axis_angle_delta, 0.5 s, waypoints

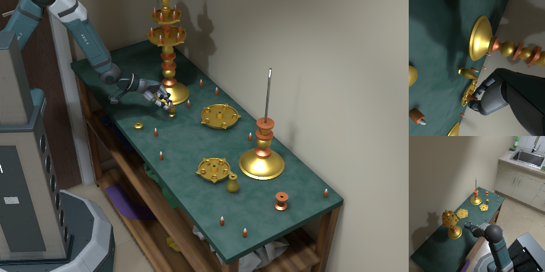R 89 -539 80, -52 -69 -51, 84 -52 -14, 1, tips 15 36 124, 16 58 125, 7 45 63. Base. Camera -1465 -599 1253, 76 -3 -65, -4 -100 0

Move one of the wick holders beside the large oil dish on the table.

position: -8.9 -7.2 -3.7; rotation: -0.07 0.05 -1.00 8.6; gripper: 0.0; thumb: 0.2 1.4 -0.5; index: 0.2 -1.4 -0.5; middle: 0.0 -0.1 0.1
